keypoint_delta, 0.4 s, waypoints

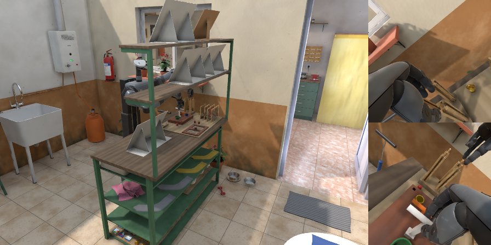R -47 802 2485, -4 100 -1, 41 2 91, 6, tips 17 35 123, 24 58 124, 6 56 124, -13 42 57. L 74 720 2691, 0 100 0, -48 0 -88, 32, tips 17 -23 124, 26 -71 125, 6 -71 125, -13 -40 67. Base. Camera 1857, 0 36 93, 100 0 0

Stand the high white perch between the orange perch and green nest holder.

R500510501502500505497500495t502517494i499491496m500493496r500499501 L500500500502500504498500496t500500499i500500499m500500499r500500500
